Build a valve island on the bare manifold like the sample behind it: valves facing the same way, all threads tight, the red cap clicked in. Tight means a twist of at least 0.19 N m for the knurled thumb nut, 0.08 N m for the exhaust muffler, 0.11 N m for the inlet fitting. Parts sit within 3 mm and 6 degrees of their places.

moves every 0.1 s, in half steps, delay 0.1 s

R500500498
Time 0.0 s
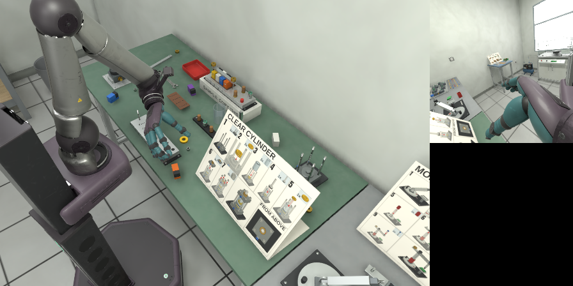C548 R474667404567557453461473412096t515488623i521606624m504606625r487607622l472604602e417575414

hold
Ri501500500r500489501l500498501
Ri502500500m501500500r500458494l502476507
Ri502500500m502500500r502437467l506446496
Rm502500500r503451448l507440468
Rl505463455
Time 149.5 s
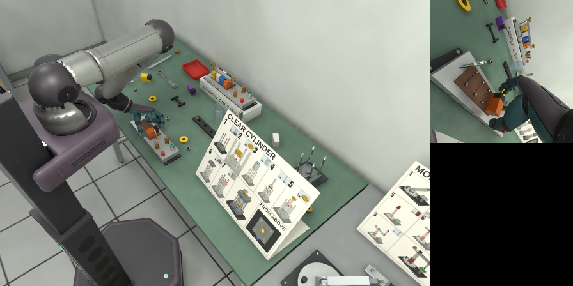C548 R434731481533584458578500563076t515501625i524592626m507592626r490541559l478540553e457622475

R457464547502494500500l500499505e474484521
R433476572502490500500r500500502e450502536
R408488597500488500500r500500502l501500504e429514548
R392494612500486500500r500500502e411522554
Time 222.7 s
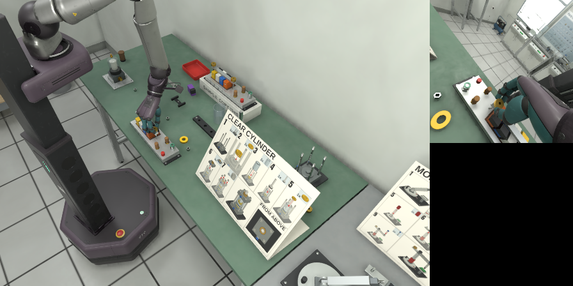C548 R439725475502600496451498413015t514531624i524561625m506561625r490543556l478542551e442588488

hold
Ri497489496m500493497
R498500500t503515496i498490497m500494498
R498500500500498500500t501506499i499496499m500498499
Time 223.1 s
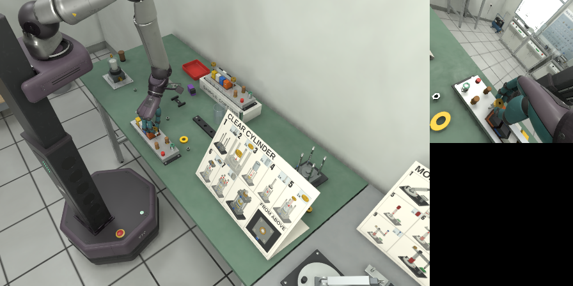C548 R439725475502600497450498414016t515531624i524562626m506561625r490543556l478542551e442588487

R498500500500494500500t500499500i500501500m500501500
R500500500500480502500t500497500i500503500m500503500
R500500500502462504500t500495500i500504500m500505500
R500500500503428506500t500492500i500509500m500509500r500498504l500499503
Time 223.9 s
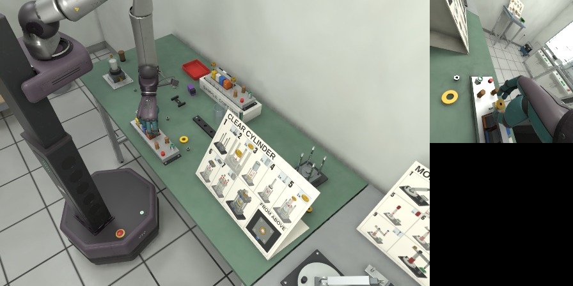C548 R439725475501600498505498400035t515522624i524572625m506572625r490541562l479540556e441587499

R490496499500388502500i500499500r500500502l500500502
R492498499500386502500r500500502l500500502
R494500501502380500500
R496502504502372500500
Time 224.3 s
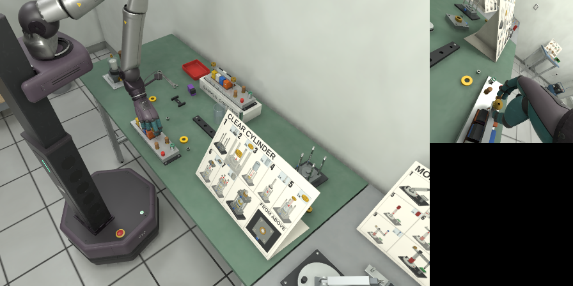C548 R439725474500600497561497421034t515522624i524571625m506572625r490541565l478539559e440590511

R496502504504364500500
R496500504504356500500
R494500503504350500500
R492498501504346500500
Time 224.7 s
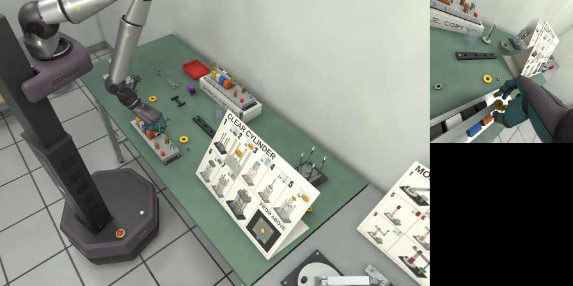C548 R439725475501600498600499492034t515522624i524571625m506572625r490541565l478539559e444598501

R492498499504344500500
R492498497504344500500
R493498495502342500500
R495498492502342502500e505546530
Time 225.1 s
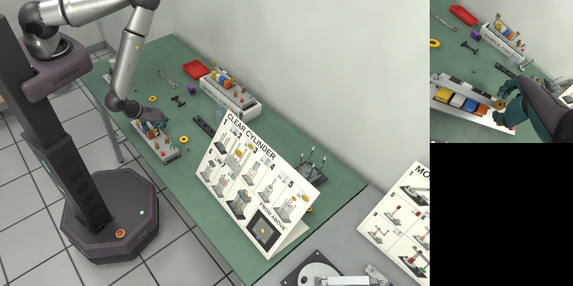C548 R439725475502600500580498560034t515522624i524571625m506572625r490541565l478539559e445602498

R497498494502342502500e501552548
R499498494500342502500
R500500496500342502500
R502498496500342500500
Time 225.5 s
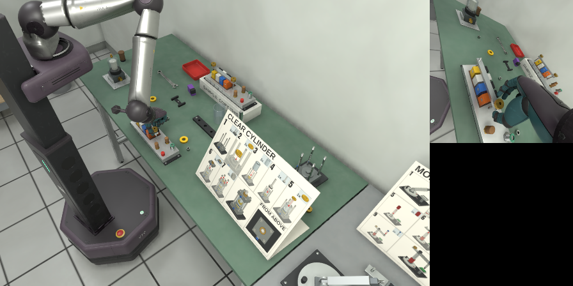C548 R439725475500600502509498600034t515522624i524571625m506572625r490541565l478539559e446609504

R502498498500342500500
R502498500500342500500
R502498502500344502500
R502498502500344502500
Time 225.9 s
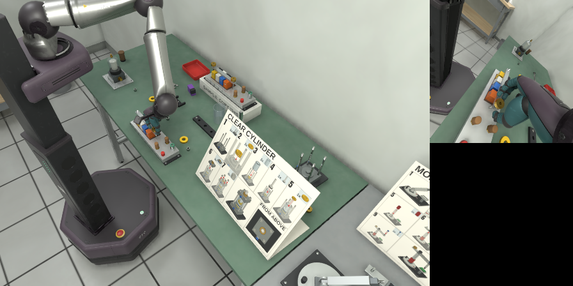C548 R439725475499600501424499565034t515522624i524571625m506572625r490541565l478539559e442617522

R502498502500344502500
R500500502500342500500
R500500504500342500500e408520637
R498498504500342500500
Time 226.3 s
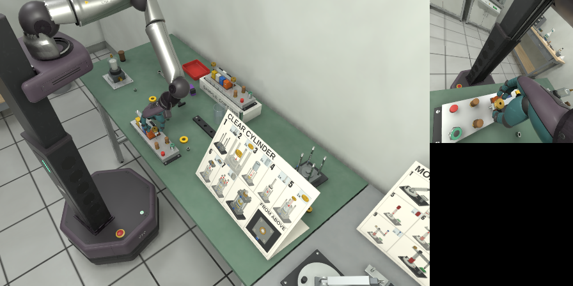C548 R439725475499600500400499498034t515522624i524571625m506572625r490541565l478539559e435619536

R498498504498342500500
R496498502498342500500
R496498502498346500500
R496498502498366500500
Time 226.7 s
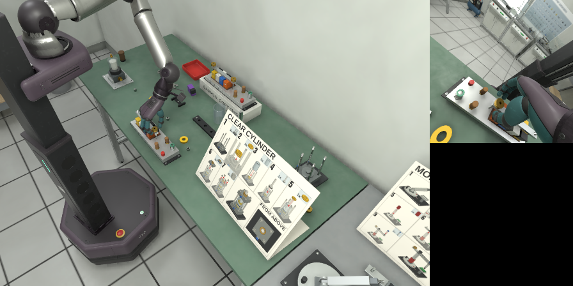C548 R439725475499600499435499424034t515522624i524571625m506572625r490541565l478539559e419620555

R496496500498392500500
R496498500498430498500
R498498498
hold
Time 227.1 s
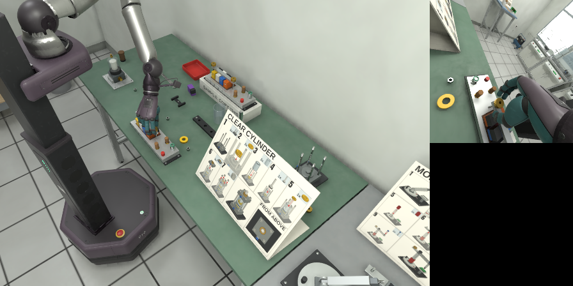C548 R439725476500600498487498401034t515522624i524571625m506572625r490541565l478539559e410615563

hold
hold
R498498498500500500500
Rt500506500i500495500m500495500
R498500498500502500500t500502499i500499500m500499500
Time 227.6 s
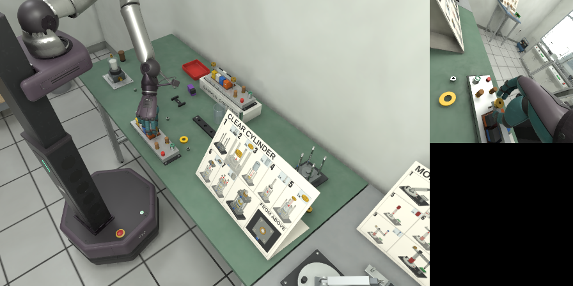C548 R439725476500600498489498401032t515523625i524570625m506571625r490541565l478539559e410615563

R500500498500504500500t501508498i500498499m500497499r500500499l501500499
R500500498500506500500t500504500i500496500m500495500r500500501l501500500
R500500498t500505501i500492501m500496501
Rt500501501i500495501m500496501l500500501
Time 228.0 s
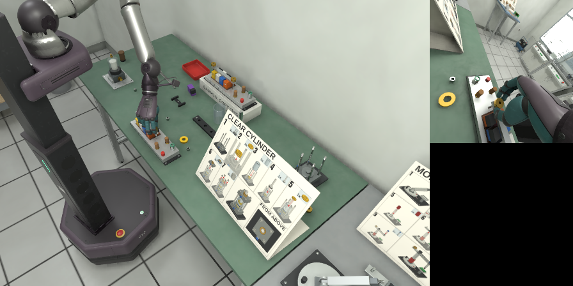C548 R439725476500600498487498401022t515529624i524566625m506566625r490541566l479539559e410615563

R498500498500506500500m500495500
R500500498500522500500t500504499i499497499m500498499r500500499
R500500498500544500500t501511497i499494498m500496498r500500497l500500498
R500502498500580500500t501512497
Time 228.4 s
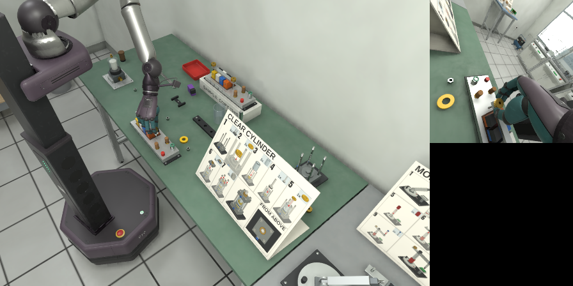C548 R439725476500600498481498402019t515530624i524563626m506564626r490541566l479539560e409616563

R500500498502614500500m500495498r500500497l501500497
R500500498500638500500t502512497i499494498m500494498r500500497
R500500496500650502500t502513496i499493498m499493497r500500497l501500498
R500500496500654502500t502515495i499492497m499492497r500500497l500500498
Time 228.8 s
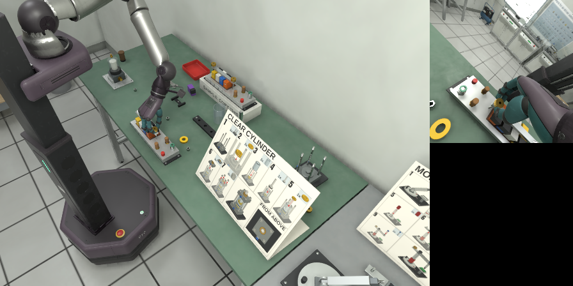C548 R439725475500600498430499429017t515531624i524563625m507564625r490541562l479539556e415621559

R500500496502656502500t502517495i498491498r500500497l500500498
R500500496502656500500l500500498
R500500496502656500500i498492498r500501497l500501498
R498500496502656500500l500501498
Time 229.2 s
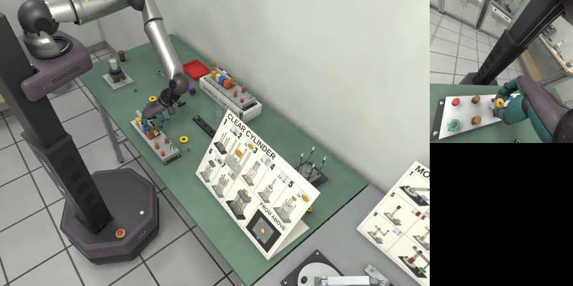C548 R439725475499600499400499503016t514531624i524562626m506563625r490540559l479540554e431622542

R498500498502656500500
R498500498502658500500
R498500498502658500500t504517494r499501499l500501499
R498500498502658498500
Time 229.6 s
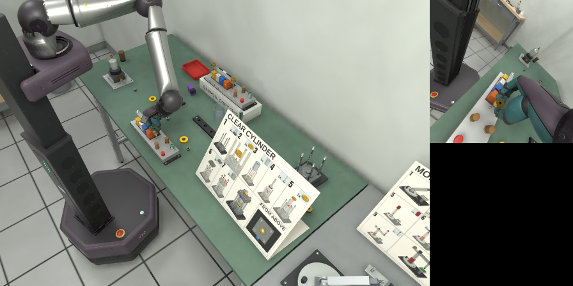C548 R439725475498600500435499576016t514531624i523562625m506563625r490541557l479541552e442618522

R498500498502656498500
R496500498502656498500
R496500498502656500500
R496500500500656500500e504454441
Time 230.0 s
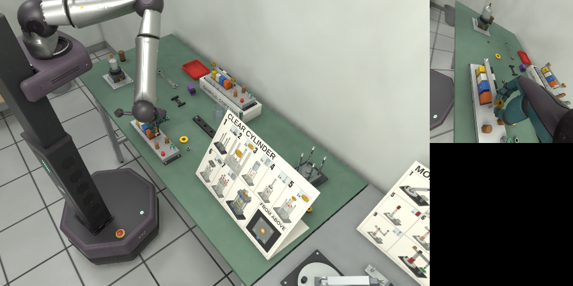C548 R439725475500600502523498597016t515531624i524562626m506563625r490542556l478541551e446610504

R496500500500656500500
R496500500500654500500
R496500500500654500500e496458482
R496500500500654500500
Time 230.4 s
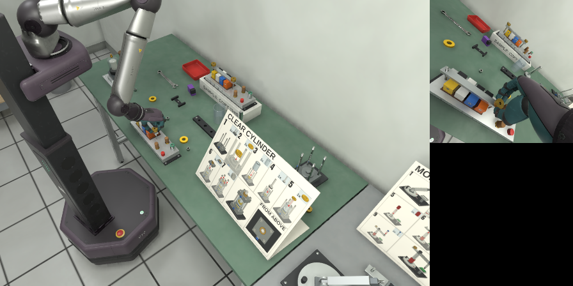C548 R439725475501600502582498557016t515531624i523562625m506563625r490542556l478541551e446604498

R498500500498656500500
R498500500498654500500
R498500500498650500500e483456562
R496500500498642500500t501517495m500495498r500501499e477458583
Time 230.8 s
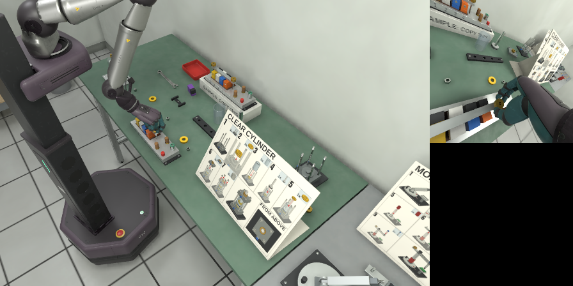C548 R439725475502600500598498478016t516530624i523561625m506562625r490542556l478541551e445598499

R496500500498636500500
R498498502500628500500
R498500502500618500500e472466572
R500500502502612500500t501519494e484470522
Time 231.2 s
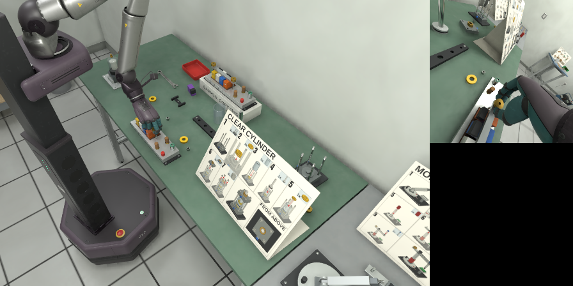C548 R439725475502600498552497415017t516530624i524561625m506562625r490543556l478542551e440591513

R500500504502612500500e504474441
R502500502502622500500e515482380
R500500502502628502500
R500500502502622504500
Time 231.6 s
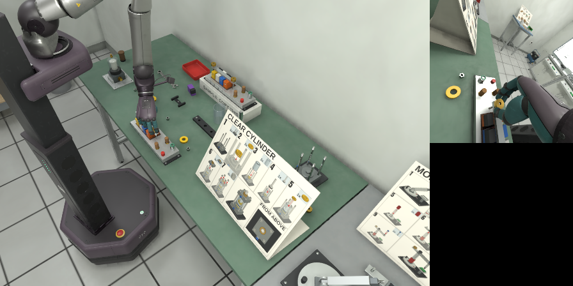C548 R439725475502600497492498400016t514530624i523561625m506563625r490543556l478542551e441587501

R500500502502600504500
R498500502502564504500
hold
hold
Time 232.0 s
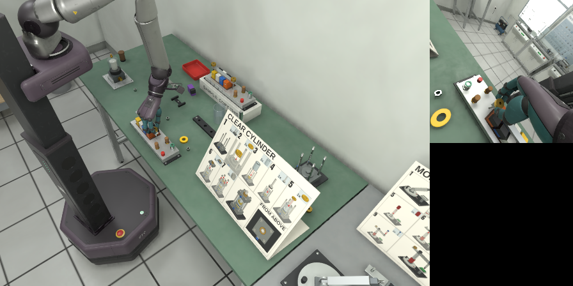C548 R439725475499600498452498412016t514531624i524562625m506563625r490543556l478542551e442588490

hold
R498500500t503516495m500493498
hold
Rt502510497i499495498m500495498
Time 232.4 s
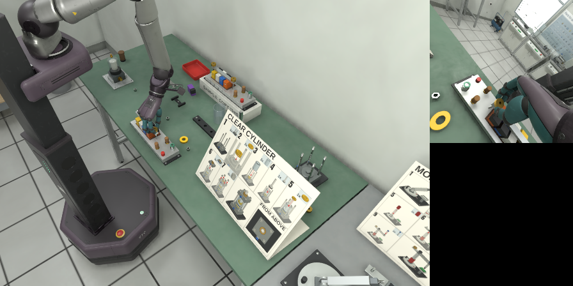C548 R439725475499600498449498414016t514531624i524562626m506564625r490543556l478542551e442588488

R498500500500496500500t500502500i500499500m500499500
R498500500500488500500t500498500i500502500m500502500
R498500500500470500500t500496500i500504500m500504500
R498500500500446500500t500493500i500509500m500508500r500499501l500499501
